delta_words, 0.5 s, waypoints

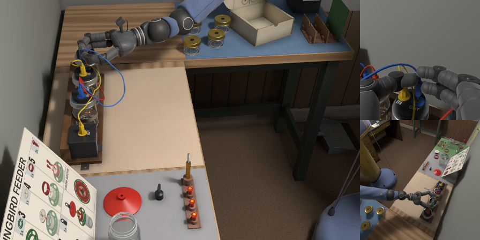R -296 763 1163, -89 6 -46, -46 1 89, 0, tips 0 -14 158, 15 4 159, -15 12 160. Camera 953, 1 66 75, 100 -1 0

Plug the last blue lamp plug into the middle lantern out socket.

R down 13 tipaway 1t500505497i500498499m500495498
